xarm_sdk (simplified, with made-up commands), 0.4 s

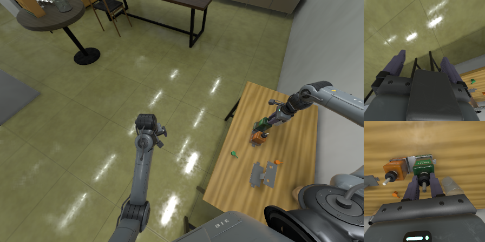R 304 -679 874, 0 -1 -100, 70 -71 1, 29. L 462 31 908, 0 0 -100, 0 -100 0, 94. Camera 216 -23 1571, 39 -16 -91, -38 -92 0
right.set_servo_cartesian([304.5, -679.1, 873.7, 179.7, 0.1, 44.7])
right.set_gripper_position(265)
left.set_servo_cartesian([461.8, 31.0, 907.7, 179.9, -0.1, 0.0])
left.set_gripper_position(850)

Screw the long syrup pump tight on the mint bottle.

right.set_servo_cartesian([304.6, -679.1, 873.7, 179.8, -0.2, 0.1])
right.set_gripper_position(192)
left.set_servo_cartesian([461.9, 30.9, 907.8, 179.9, -0.1, 0.1])
